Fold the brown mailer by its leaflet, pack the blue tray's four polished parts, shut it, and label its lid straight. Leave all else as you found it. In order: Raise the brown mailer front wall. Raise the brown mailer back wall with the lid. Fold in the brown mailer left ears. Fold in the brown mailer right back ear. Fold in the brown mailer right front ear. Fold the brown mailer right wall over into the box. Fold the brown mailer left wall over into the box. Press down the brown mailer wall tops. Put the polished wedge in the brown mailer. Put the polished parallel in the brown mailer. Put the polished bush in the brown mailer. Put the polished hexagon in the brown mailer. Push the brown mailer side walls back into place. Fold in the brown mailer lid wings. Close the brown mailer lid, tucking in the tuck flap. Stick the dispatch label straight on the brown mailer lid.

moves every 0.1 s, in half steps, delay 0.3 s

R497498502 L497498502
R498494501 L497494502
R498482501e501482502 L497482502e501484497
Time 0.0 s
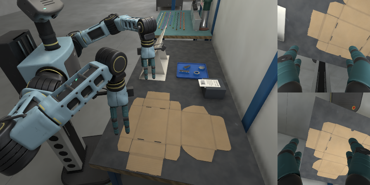C538 R479604346500600500489500599112t519434631i519566631m481566631r481434631e426572296 L506604426500600500511500401111t519566631i519434631m481434631r481566631e460560486

R498466501e501464502 L498466501e501468497
R497448502e501448502 L497448502e501450497
R497432502e503438501 L497434502e500442496
R497428502e503434501 L497430502e500438496
R497430502e503434501 L498432501e500438496
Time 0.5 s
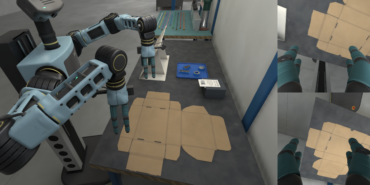C538 R479602346500600500489500599112t519434631i519566631m481566631r481434631e426570296 L506602426500600500511500401111t519566631i519434631m481434631r481566631e460558486

R497436502e501436502 L498436501e501438497
R497438502e501436502 L498436501e501438497
R499438503e501436502 L497438502e501440497
R499440503e501440502 L497440502e501442497
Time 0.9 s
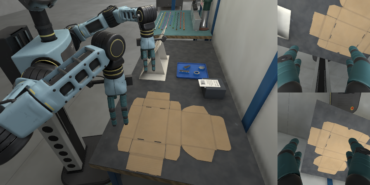C538 R479592346500600500489500599112t519434631i519566631m481566631r481434631e426560296 L506592426500600500511500401111t519566631i519434631m481434631r481566631e460549486

R497450502e500446500 L497450504e503448501
R497466502e499460498 L497466504e503462501
hold
hold
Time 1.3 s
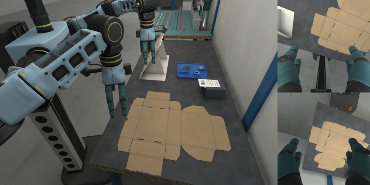C538 R479582346500600500489500599112t519434631i519566631m481566631r481434631e426550296 L506582426500600500511500401111t519566631i519434631m481434631r481566631e460539486

hold
hold
B499500498
L497498502 B492500488
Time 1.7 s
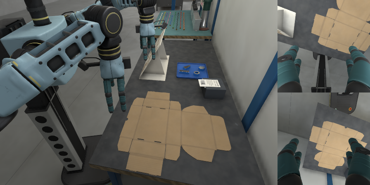C538 R479579346500600500489500599112t519434631i519566631m481566631r481434631e425546296 L506578426500600500511500401111t519566631i519434631m481434631r481566631e460534486

B480500471
B469500454
B461500441
B456500435
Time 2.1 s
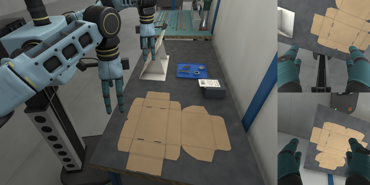C538 R476579344499600500491500600112t519434631i519566631m481566631r481434631e423546295 L505579423499600500509500400111t519566631i519434631m481434631r481566631e460534485

B456501434
B460501440
B468500452
B478500468
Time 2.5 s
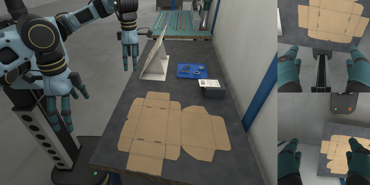C538 R443578327500600501509499600112t519434631i519566631m481566631r481434631e387546289 L486577400500600500491500400111t519566631i519434631m481434631r481566631e454534471

B491500486
hold
hold
hold
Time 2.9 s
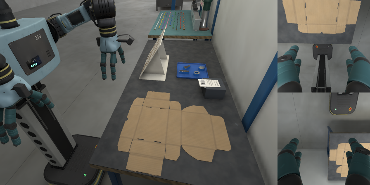C538 R419578320500600500521500598112t519434631i519566631m481566631r481434631e355545290 L470578387500600500479500402111t519566631i519434631m481434631r481566631e447534459

hold
hold
hold
hold
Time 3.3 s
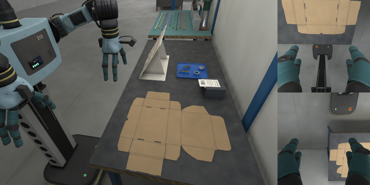C538 R421579320499600500521500598112t519434631i519566631m481566631r481434631e354545290 L473578387499600500479500402111t519566631i519434631m481434631r481566631e447534459

hold
hold
hold
hold
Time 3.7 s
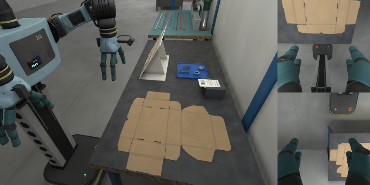C538 R420578320500600500521500598112t519434631i519566631m481566631r481434631e354546290 L472578387500600500479500402111t519566631i519434631m481434631r481566631e447534459

L497500502498500501500
L496506493491498508500
L493512474475492521500e507520505
L489518451454484537500e514534513
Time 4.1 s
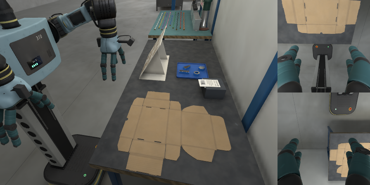C538 R420578320500600500521500598112t519434631i519566631m481566631r481434631e354546290 L472578387500600500479500402111t519566631i519434631m481434631r481566631e447534459

L492514429433472556500e520552519
L509500410411456570500e522566531
L543478400394436585500e522584538
L599454410381410594500e520596548
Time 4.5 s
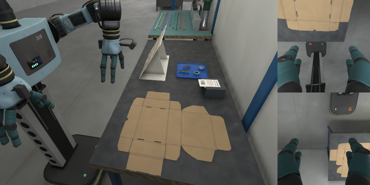C538 R420578320500600500521500598112t519434631i519566631m481566631r481434631e354546290 L470580382488598486485484402111t519566631i519434631m481434631r481566631e448537460

L671440441373386601500e515608556
L743446492374364603500e507614558
L797472556387348600500e499610556
L814518615406340594500e494598551
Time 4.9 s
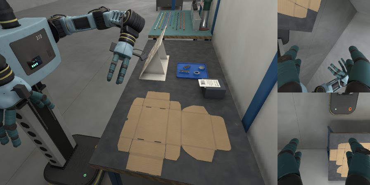C538 R420578320500600500521500598112t519434631i519566631m481566631r481434631e354546290 L477576365465563431533439428111t519566631i519434631m481434631r481566631e451548465

L797570657431340589500e489580545
L749626679458348585500e487568537
L686674685485362588500
L616710674506382593500e488550523
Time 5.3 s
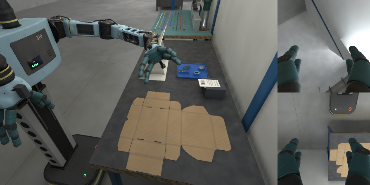C538 R421578320500600500521500598112t519434631i519566631m481566631r481434631e354546290 L521570370518503402588455515111t519566631i519434631m481434631r481566631e452563472

L551726657520404597500e488544516
L497724634527426597500e490536510
L459706610527446593500e491528508
L434674583524464583500e495522503
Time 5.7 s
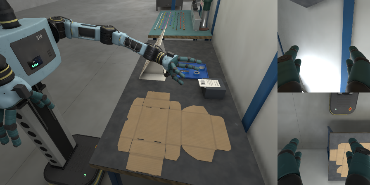C538 R420578320500600500521500598112t519434631i519566631m481566631r481434631e354546290 L552595398575517436565497576111t519566631i519434631m481434631r481566631e450572478

L428634559520476569500
L439592539515486551500
L458554523
hold
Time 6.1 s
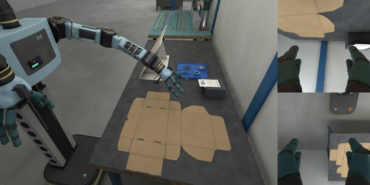C538 R420578320500600500521500598112t519434631i519566631m481566631r481434631e354546290 L548627415572559464538511592111t519566631i519434631m481434631r481566631e449578481

hold
L495502503502500503500
hold
L497498502
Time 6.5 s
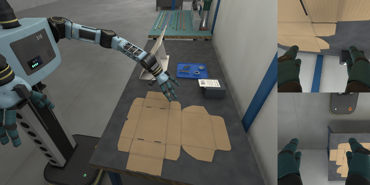C538 R420578320500600500521500598112t519434631i519566631m481566631r481434631e354546290 L541636419562573470532512594111t519566631i519434631m481434631r481566631e448579481

hold
R500500504502498499500
R505502513508492498500
R515504531519484496500
R528506553535472492500
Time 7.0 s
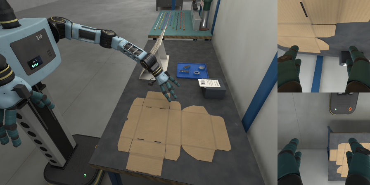C538 R420578320500600500521500598112t519434631i519566631m481566631r481434631e354546290 L541637419561573471532511594111t519566631i519434631m481434631r481566631e448579481

R543506577552460487500
R560498599567450476500
R581484615581448461500
R605464622592452444500
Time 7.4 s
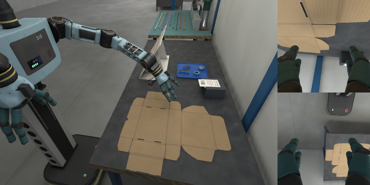C538 R423579324501600508514492599112t519434631i519566631m481566631r481434631e355545290 L541637419561573471532511594111t519566631i519434631m481434631r481566631e448579481

R634444613597466427500
R665426586596486409500
R697418541586514399500e545504502
R724428482568546393500e550508504
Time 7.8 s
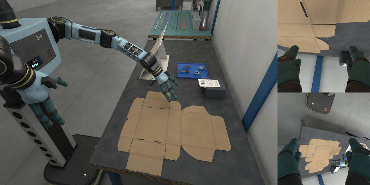C538 R434578341508588547483455588112t519434631i519566631m481566631r481434631e359543290 L541637419561573471532511594111t519566631i519434631m481434631r481566631e448579481

R740456413544578399500e555520504
R740504347514604414500e558530504
R725556305484620438500e569536509
R704594308459618463500e595536522
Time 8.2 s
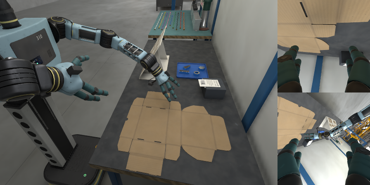C538 R463565353539545580452435559112t519434631i519566631m481566631r481434631e367543290 L541637419561574471532511594111t519566631i519434631m481434631r481566631e448579481

R683616356442602487500e623544539
R664630424440578508500e642564558
R638652489445558529500e646582576 Le502500495
R601682537456542545500e635600589
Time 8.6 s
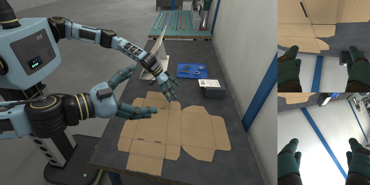C538 R501568327587517546467452581112t519434631i519566631m481566631r481434631e378547292 L541637419561573471532511594111t519566631i519434631m481434631r481566631e448579481

R561706569471526558500e614610597
R521714587483514564500e589612597
R491708594493504566500e566604594
R470686595499498560500e547588584
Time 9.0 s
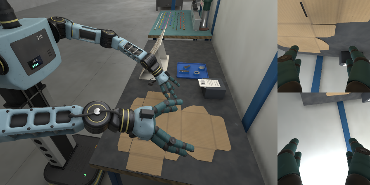C538 R526589318595532505502479598112t519434631i519566631m481566631r481434631e399556302 L541637419561574471532511594111t519566631i519434631m481434631r481566631e448579481

R463652585502494549500e532570569
R465608565504494537500e520548553
R475562541e512530534
hold
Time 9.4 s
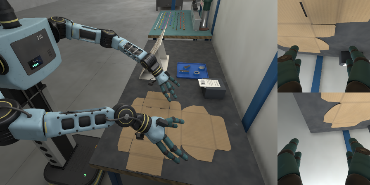C538 R528622331579561497512488599112t519434631i519566631m481566631r481434631e411572315 L541637419561573471532511594111t519566631i519434631m481434631r481566631e448578481

hold
hold
hold
hold
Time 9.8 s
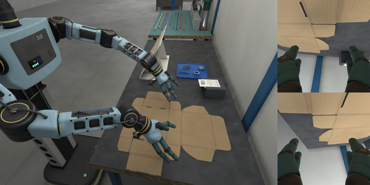C538 R524636339569573501511488599112t519434631i519566631m481566631r481434631e413579321 L541637419561573471532512594111t519566631i519434631m481434631r481566631e448578481

hold
R496498500
R494496501
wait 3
R496500500 L497500502
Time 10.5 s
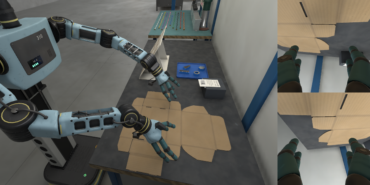C538 R523636339568573501511488599112t519434631i519566631m481566631r481434631e413579321 L541637419561573471532511594111t519566631i519434631m481434631r481566631e448578481

R496518500 L497516502
R496538500 L497538502
R496562500501498502500 L494560501
R496576500 L494574501
R496574500 L494572501
